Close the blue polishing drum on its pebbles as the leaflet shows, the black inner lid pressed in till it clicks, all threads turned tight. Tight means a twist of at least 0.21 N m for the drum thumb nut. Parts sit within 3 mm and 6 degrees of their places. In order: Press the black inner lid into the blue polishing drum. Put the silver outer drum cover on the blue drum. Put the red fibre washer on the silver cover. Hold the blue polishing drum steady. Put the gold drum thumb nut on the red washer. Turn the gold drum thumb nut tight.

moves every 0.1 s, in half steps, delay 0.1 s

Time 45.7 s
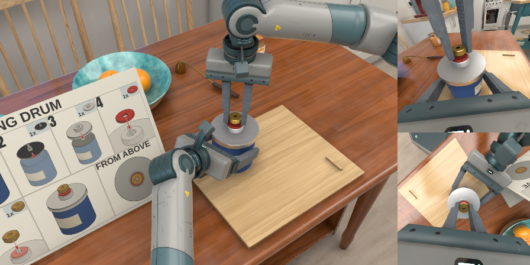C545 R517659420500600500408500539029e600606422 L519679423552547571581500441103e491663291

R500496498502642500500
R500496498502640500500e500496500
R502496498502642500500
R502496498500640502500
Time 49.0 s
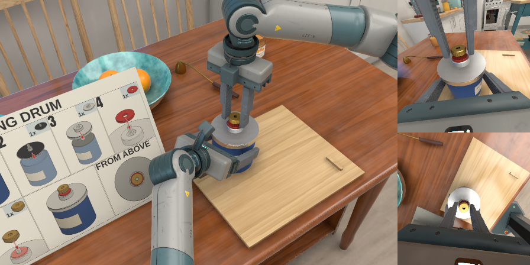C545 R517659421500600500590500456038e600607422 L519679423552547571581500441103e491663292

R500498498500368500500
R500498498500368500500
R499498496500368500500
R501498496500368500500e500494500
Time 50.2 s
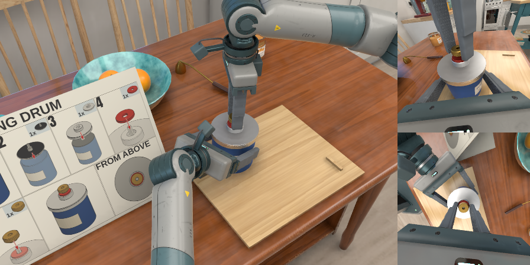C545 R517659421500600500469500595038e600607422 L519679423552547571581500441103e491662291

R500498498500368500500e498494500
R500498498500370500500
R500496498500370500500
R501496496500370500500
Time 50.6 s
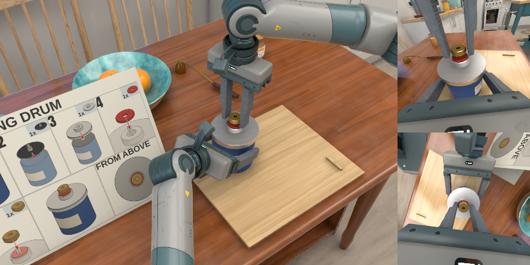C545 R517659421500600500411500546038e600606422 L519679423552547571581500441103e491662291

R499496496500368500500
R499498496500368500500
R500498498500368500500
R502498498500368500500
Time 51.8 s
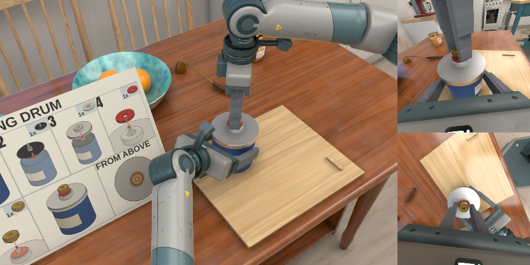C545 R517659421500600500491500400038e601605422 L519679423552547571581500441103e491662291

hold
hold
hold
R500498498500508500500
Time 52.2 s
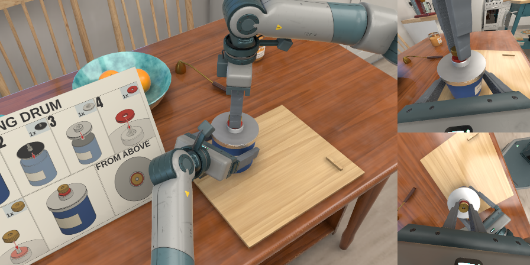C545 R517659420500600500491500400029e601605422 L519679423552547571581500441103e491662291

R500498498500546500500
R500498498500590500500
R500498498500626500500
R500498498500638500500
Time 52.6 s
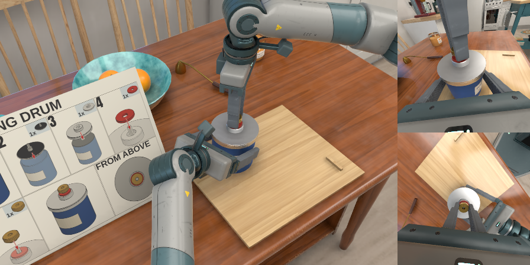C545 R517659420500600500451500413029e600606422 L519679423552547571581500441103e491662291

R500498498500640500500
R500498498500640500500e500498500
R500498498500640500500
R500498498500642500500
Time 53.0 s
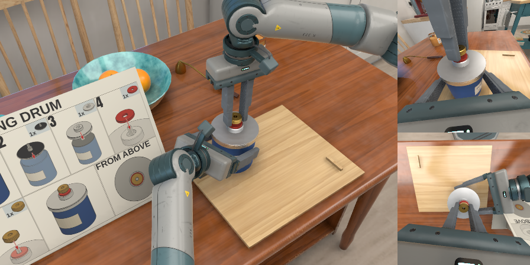C545 R517659420500600500403500477029e600606422 L519679423552547571581500441103e491662291

R500498498500642500500
R500498498500642502500
R502498498500640502500
R502496498500640500500
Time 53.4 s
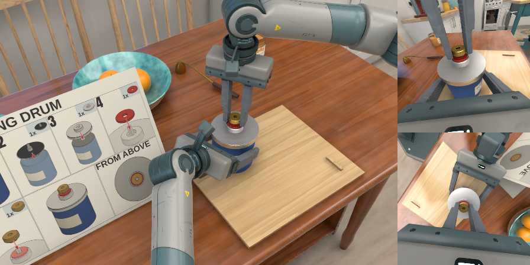C545 R517659420500600500418500557029e600606422 L519679423552547571581500441103e491662291

R500496498500640500500
R500496498500642500500e500498500
R500496498502642500500
R500496498502642500500
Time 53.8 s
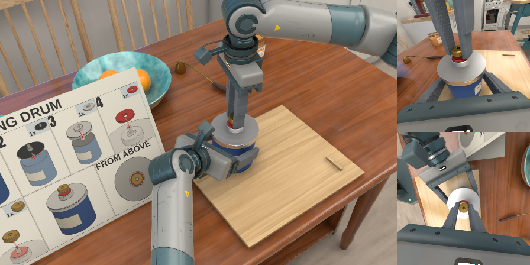C545 R517659421500600500487500599029e600606422 L519679424552547571581500441103e491662291

R502496498502640500500
R502496498502640500500
R502496498502640500500
R500496498502642500500
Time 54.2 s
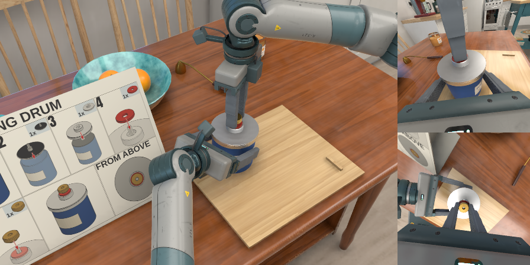C545 R517659421500600500565500576029e600607422 L519679424552546571581500441103e491662291

R500496498502642500500
R500496498502640500500e498496500
R502496498502640500500
R502496498502640500500
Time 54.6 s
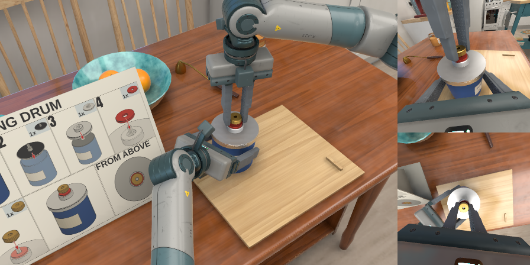C545 R517659421500600500600500503029e600607422 L519679424552547571581500441103e491663291

R502496498500642500500
R500496498500642500500
R500496498500642500500
R500496498500632500500
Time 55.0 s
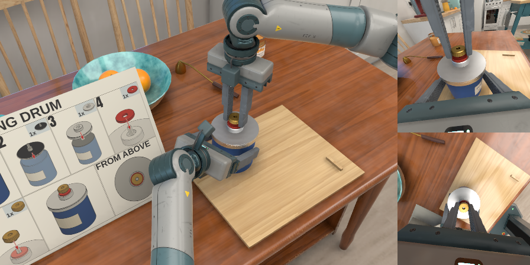C545 R517659421500600500569500428029e600608422 L519679424552547571581500441103e491663291

R500496498500594500500
R500496498500550500500
hold
hold
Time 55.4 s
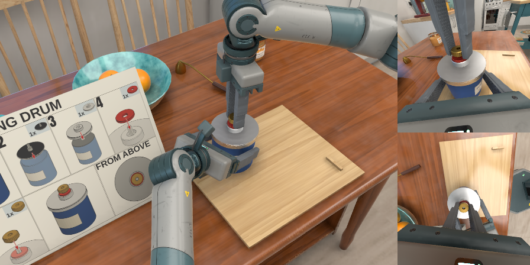C545 R517659421500600500534500406029e600608422 L519679424552547571581500441103e491663292

hold
R502496498500500500510
R502496498500500500509
hold
hold
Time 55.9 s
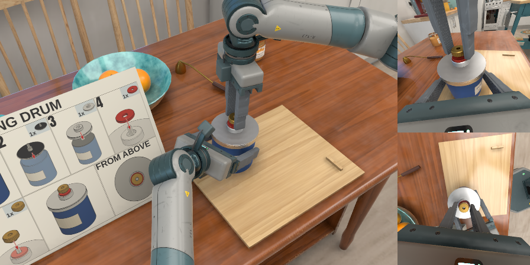C545 R517659421500600500533500406038e600608422 L519679423552547571581500441103e491663291

R499498496500492500500
R499498496500454500500
R499498496500408500500
R502496498500374500500
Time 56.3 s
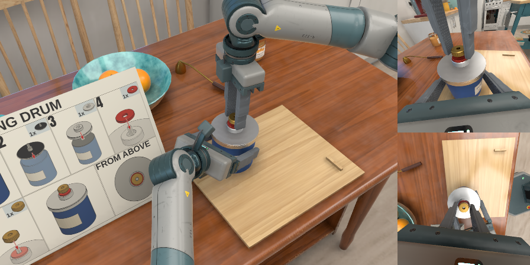C545 R516659420500600500554500416038e600608422 L519679423552547571581500441103e491663291

R502496498500362500500e500494500
R502496498502360500500
R500498498502360500500
R500500498500360500500
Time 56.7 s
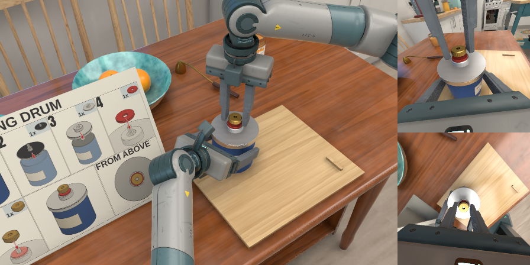C545 R517659421500600500598500482038e600607422 L519679423552547571581500441103e491662291

R500498498500360500500
R502498498500360500500
R501496496500358500500
R501498496500358500500
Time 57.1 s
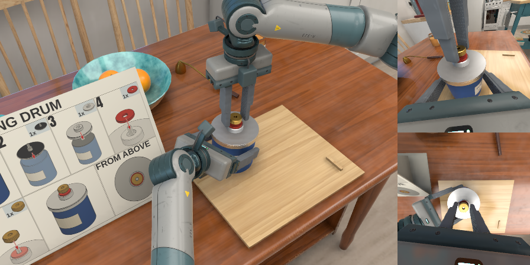C545 R517659421500600500580500560038e600607422 L519679423552547571581500441103e491662291

R499498496500358500500e498494500
R500498498500360500500
R500496498500360500500
R500496498500360500500
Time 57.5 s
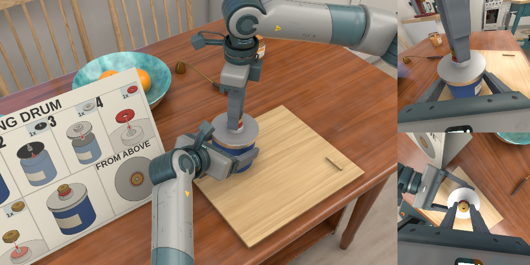C545 R517659421500600500508500600038e600607422 L519679423552547571581500441103e491662291

R500498498500360500500
R502498498500360500500
R502498498500358500500
R502496498500358500500
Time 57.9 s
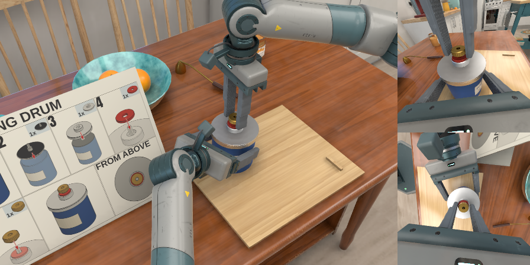C545 R517659421500600500432500573038e600607422 L519679423552547571581500441103e491662291

R499498496500358500500e498494500
R499498496500360500500
R500498498500360498500
R502496498500360498500
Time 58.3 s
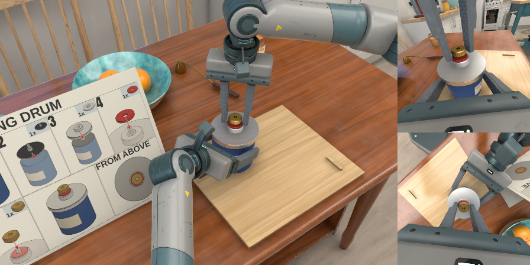C545 R517659421500600500400500498038e601606422 L519679423552547571581500441103e491663291

R500496498500360500500
R499496496500360500500
R501498496500360500500
R501498496502358500500
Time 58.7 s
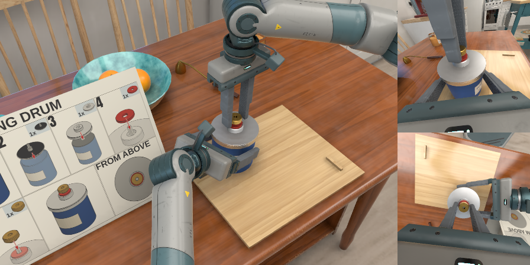C545 R517659421500600500434500425038e600606422 L519679423552547571581500441103e491663291

R502498498500366500500
R500498498500406500500e500496500
R500498498500450500500
hold
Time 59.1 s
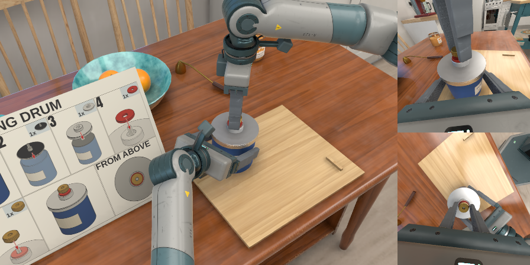C545 R516659421500600500490500401038e600605422 L519679423552547571581500441103e491662291

R502496498502498500462
hold
hold
R502498498500500500500
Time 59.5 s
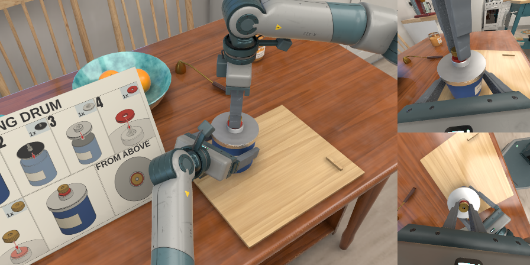C545 R516659420500600500491500400029e600605422 L519679423552547571581500441103e491662291

R502498498500508500500
R502498498500546500500
R502498498500590500500
R502498498500624500500
R502498498500638500500
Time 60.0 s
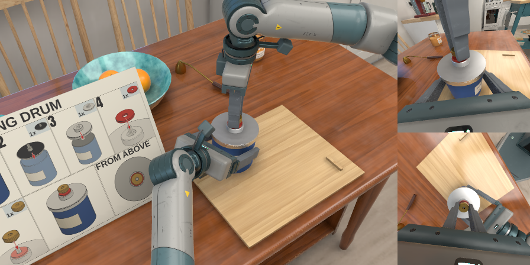C545 R517659421500600500460500408029e601606422 L519679423552547571581500441103e491662291

R500498498500640500500
R500496498500642500500
R500496498500640500500e498496500
R502496498500642500500
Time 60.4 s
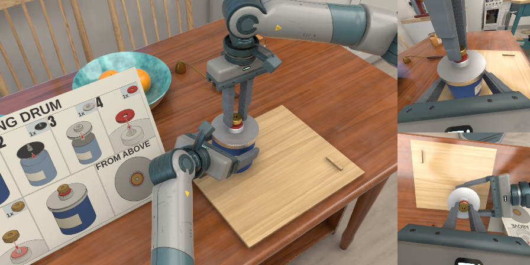C545 R517659421500600500405500467029e600606422 L519679423552547571581500441103e491662291

R502496498500640500500
R500496498500642500500
R500496498500640500500
R500496498500642500500
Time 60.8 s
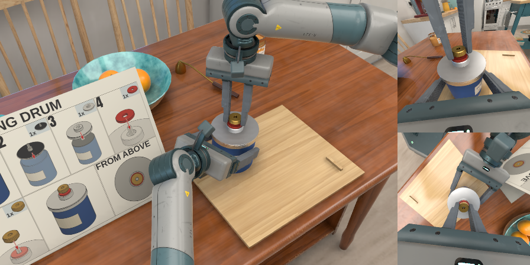C545 R517659421500600500412500548029e600606422 L519679423552547571581500441103e491663292

R500496498500640500500
R500496498500642500500
R500496498502640500500
R500496498502642500500e500496500
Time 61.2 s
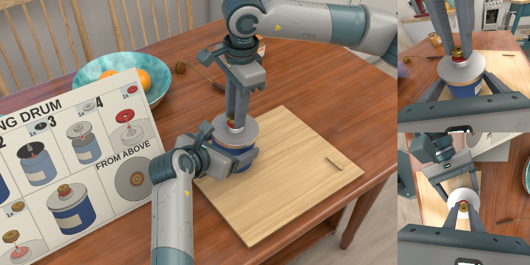C545 R517659421500600500477500597029e600607422 L519679424552547571581500441103e491663292

R500496498502640500500
R500496498500640500500
R500496498502640500500
R500496498502642500500
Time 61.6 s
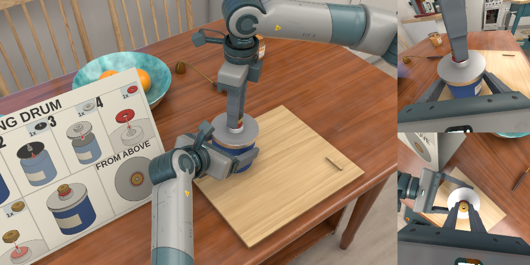C545 R517659421500600500556500583029e600607422 L519679424552547571581500441103e491662292

R500496498502642500500
R500496498502642500500
R500496498502640500500
R500496498502640500500
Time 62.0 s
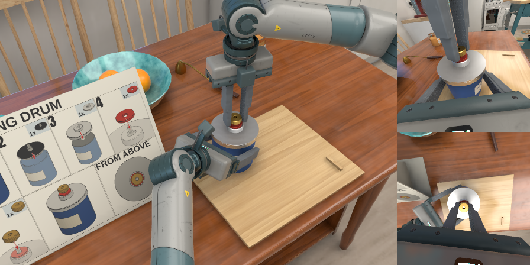C545 R517659420500600500599500513029e600608422 L519679424552547571581500441103e491663291

R502496498502640500500e500498500
R502496498502642500500
R502496498500642500500
R500496498500634500500
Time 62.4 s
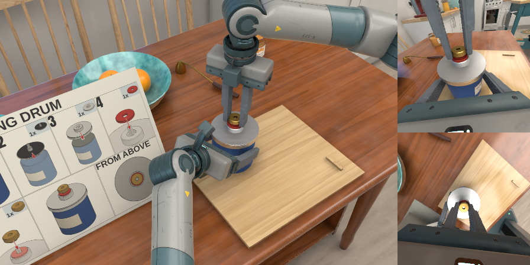C545 R517659420500600500576500435029e600608422 L519679424552547571581500441103e491663291

R500496498500594500500
R500496498500550500500
hold
hold
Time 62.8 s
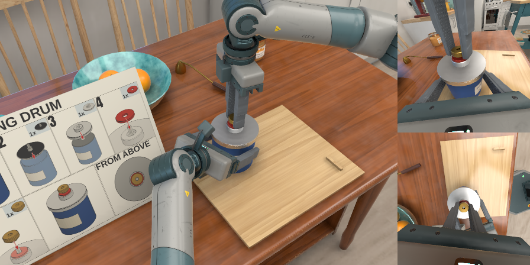C545 R516659420500600500534500406029e600608422 L519679424552547571581500441103e491662291

hold
R502494498500500500510
R502494498500500500509
hold
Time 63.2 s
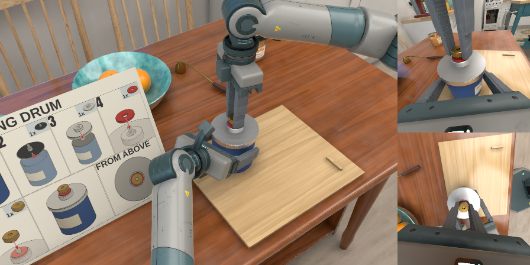C545 R516659421500600500533500406039e600608422 L519679424552546571581500441103e491662291

hold
R500498498500492500500
R500498498500452500500
R500498498500408500500
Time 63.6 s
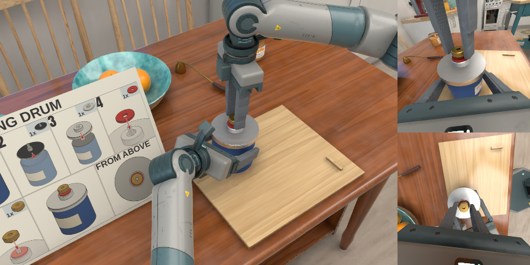C545 R517659421500600500536500407038e600608422 L519679424552547571581500441103e491662291

R501498496502374500500
R501498496502364500500
R501498496500360500500
R500498498500360500500e498492500
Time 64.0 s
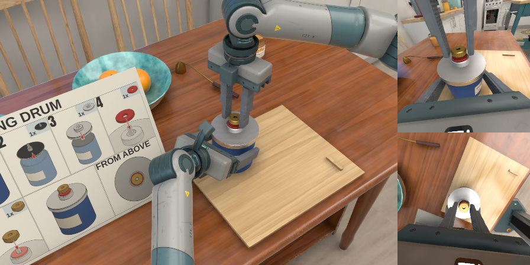C545 R517659420500600500588500452038e600608422 L519679424552547571581500441103e491662291

R500498498500358500500
R500496498500360500500
R502498498500360500500
R500498498500360500500
